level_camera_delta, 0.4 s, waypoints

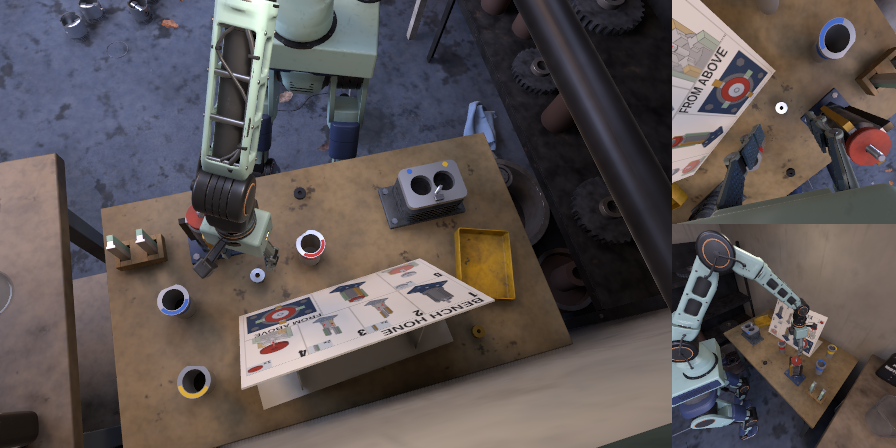R -108 819 234, 0 100 -2, -96 0 26, 74. Base. Camera 1765, 7 94 35, 100 -7 0

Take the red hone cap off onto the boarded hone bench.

R439412548501519499500 B500500500
